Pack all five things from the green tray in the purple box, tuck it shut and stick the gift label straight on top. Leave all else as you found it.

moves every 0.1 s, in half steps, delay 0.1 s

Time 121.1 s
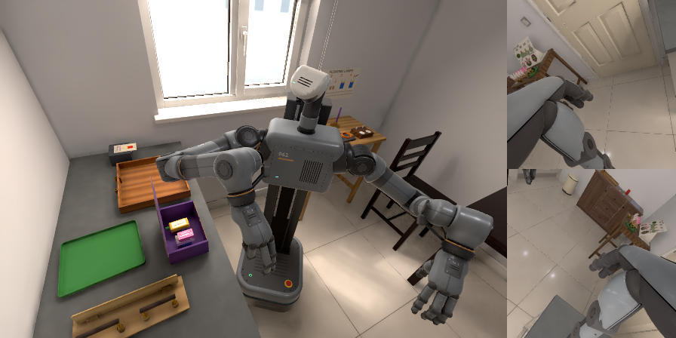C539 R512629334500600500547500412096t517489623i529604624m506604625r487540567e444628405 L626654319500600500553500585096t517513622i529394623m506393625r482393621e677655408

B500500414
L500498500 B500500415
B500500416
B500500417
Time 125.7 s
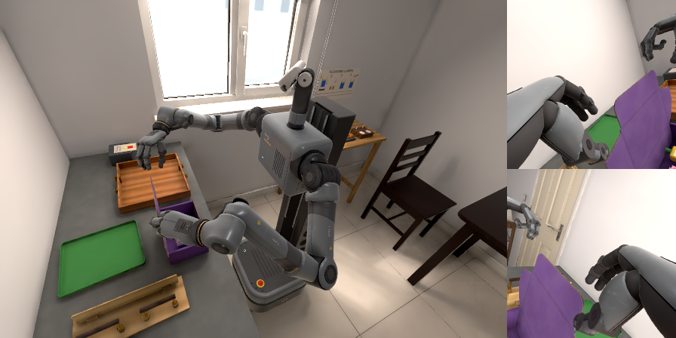C539 R420639419507582444456452424041t517516623i526573624m506574624r487540566e466652534 L453644356460583540588546493039t517482623i526426624m506425624r487460566e567668340

R481516497477500497500t500498500i500504500m500504501r500500501 L447498543514508521500t500504500i500496500m500496501r500500501
R487510498483502498500i500503500 L466498528509506513500
R494504499 L484500514504502509500
R500500500498500499500 Lm500499500
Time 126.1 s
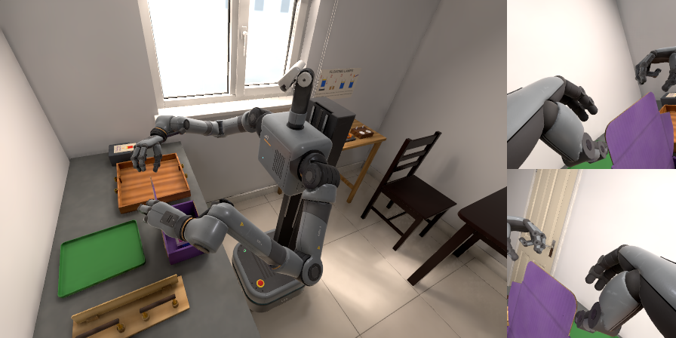C539 R416641418508572431454441433043t517517623i526577624m506577624r487540567e470660533 L443643365453573549581558493044t517483623i526423624m506423625r487460567e559673345

hold
hold
R506514483503496499500 L491514513500504496500
R513528466505494498500 L479526528498508495500
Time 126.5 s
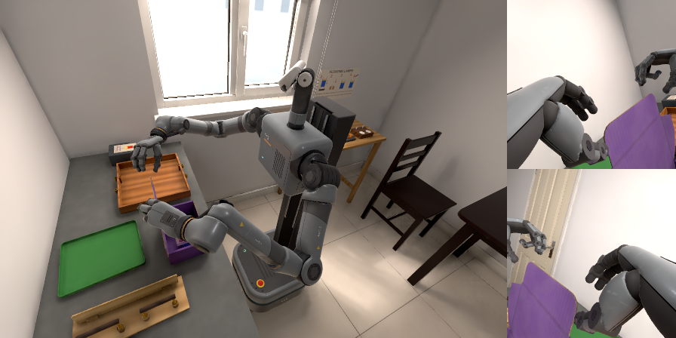C539 R416641418508572431454442433045t517516623i526577624m506577625r487540567e471660533 L442643365452572550581559493045t517484623i526422624m506422625r487460567e558674346

R512530463504492500500 L474530529499508497500
R509526469502490501500 L478528525500508500500
R509522478496492504500 L487522520499508506500
R507516486490494506500 L493516514499506511500
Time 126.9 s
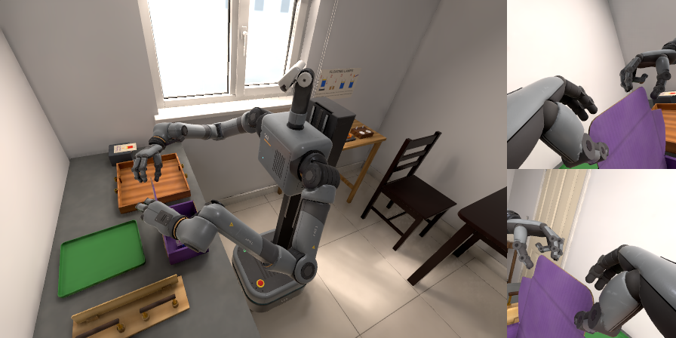C539 R419648410513573433460442429045t517516623i526577624m506577625r487540567e469662528 L437650372456573552580558487045t517484623i526422624m506422625r487460567e555674348

R505512491489486508500 L495512509500514513500
R504508493490476511500 L496508507499524515500
R501506494490468511500 L497506505497532514500
R502504496491466509500 L499506506498534513500
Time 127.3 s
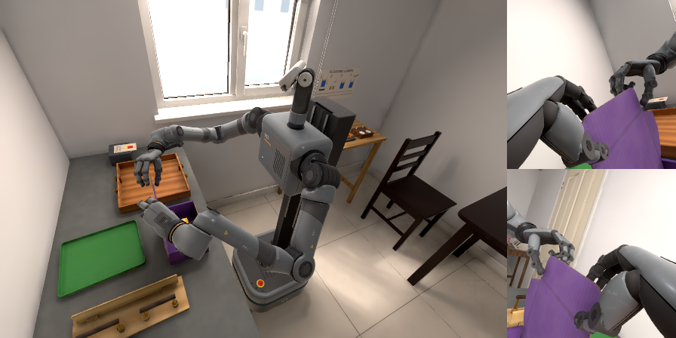C539 R420650408517570430473435429045t517516623i526577624m506577625r487540567e469664526 L437652374456569558572565476045t517484623i526422624m506422625r487460567e553675349

R511502501492466512500 L505504507497534514500
R520502505490468515500 L515504510495532515500
R530506511487470516500 L529506513493530519500
R539508515486472518500 L538508517493528523500
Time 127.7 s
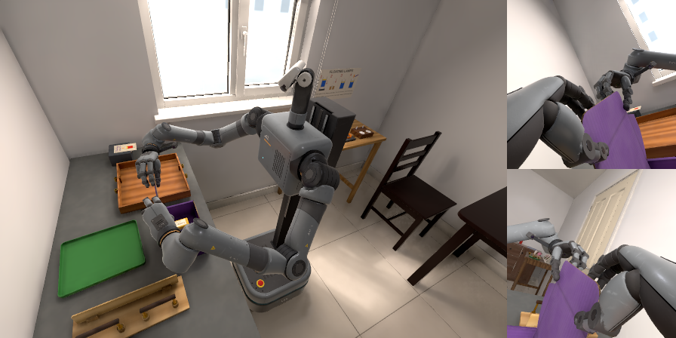C539 R423651409528567431497429430045t517516623i526578624m506577625r487540567e467667518 L439653376464567565556571458046t518484623i526422624m506422625r487460567e548674350

R540512518486472522500t499500500 L540512518493526523500t499500500
R538516517487474525500 L538516517490526524500i500501500
R531518514490474524500 L530518515487526525500t498500500
R526518511492474525500 L525520513486526522500i500503500
